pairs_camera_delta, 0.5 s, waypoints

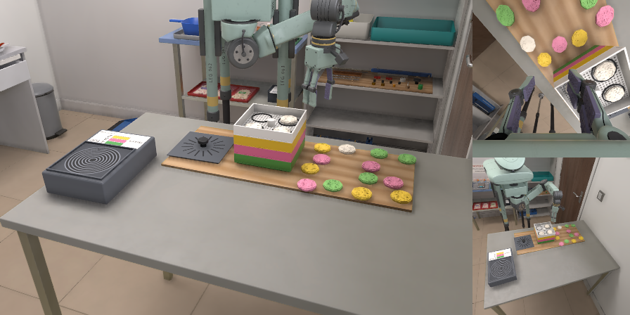R 238 -176 1265, 2 87 49, -82 29 -49, 60. Base. Camera 656, -2 -87 -49

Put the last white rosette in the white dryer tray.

position x=+95 y=+105 z=+55 rotation rx=-0.3 ry=-18.7 rz=-10.9 grip=-4 | base forward=+0 left=+0 turn_left=+0.0
